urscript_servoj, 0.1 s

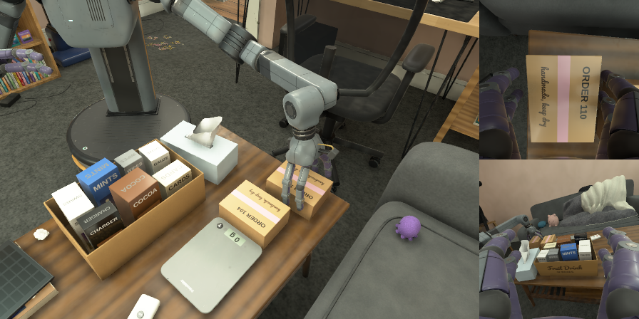R joints -11 36 4 130 -86 42 -125, 544 -73 343, 58 81 -7, 79 -58 -22, 151, tips 22 -87 176, 22 87 176, -22 87 176, -22 -87 176. L joints 36 53 -8 54 -140 83 -68, 678 688 58, 18 19 -97, 72 -70 0, 144, tips 22 83 176, 22 -81 176, -22 -81 176, -22 86 176. Torso joints 291. Camera 1269 421 755, -72 7 -70, 8 100 2
servoj([-0.1952, 0.6270, 0.0746, 2.2719, -1.5005, 0.7416, -2.1890]) # right
rq_move(0) # right
set_thumb([0.022, -0.087, 0.176]) # right
set_index([0.022, 0.087, 0.176]) # right
set_middle([-0.022, 0.087, 0.176]) # right
set_ring([-0.022, -0.087, 0.176]) # right
servoj([0.6321, 0.9165, -0.1374, 0.9432, -2.4357, 1.4401, -1.1856]) # left
rq_move(12) # left
set_thumb([0.022, 0.083, 0.176]) # left
set_index([0.022, -0.081, 0.176]) # left
set_middle([-0.022, -0.081, 0.176]) # left
set_ring([-0.022, 0.086, 0.176]) # left
set_torso([0.291])

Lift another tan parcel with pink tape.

set_thumb([0.022, 0.082, 0.176]) # left
set_ring([-0.022, 0.082, 0.176]) # left
